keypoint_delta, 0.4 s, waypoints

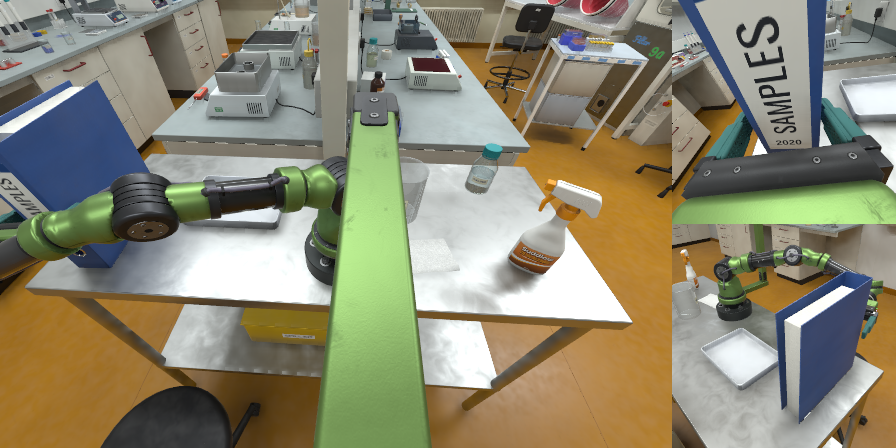R -569 389 406, -10 22 97, 99 0 11, 94. Camera 548, 0 72 70, 100 0 0

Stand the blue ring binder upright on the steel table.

R523472443470541462463540499
